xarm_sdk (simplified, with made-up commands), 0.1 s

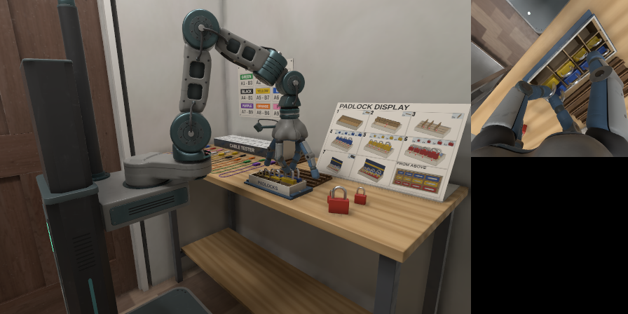R 412 -287 901, 2 0 -100, 100 0 2, 2, tips 0 -10 156, 97 0 156, 0 10 156, -97 0 156. Base. Camera -239 -817 1146, 61 75 -24, 77 -64 -4
arm.set_servo_cartesian([411.8, -287.4, 901.4, 179.0, -0.1, 89.8])
arm.set_gripper_position(8)
arm.move_thumb(0.0, -10.3, 155.5)
arm.move_index(96.9, 0.0, 156.0)
arm.move_middle(0.0, 10.3, 155.7)
arm.move_ring(-97.3, 0.0, 156.0)
base.move(0.0, 0.0, 0.0)

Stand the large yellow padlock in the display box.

arm.set_servo_cartesian([411.9, -287.4, 902.0, 179.0, -0.1, 89.8])
arm.set_gripper_position(74)
arm.move_thumb(0.0, -17.9, 154.5)
arm.move_index(96.8, 0.0, 156.1)
arm.move_middle(0.0, 16.3, 155.7)
arm.move_ring(-96.9, 0.0, 156.2)
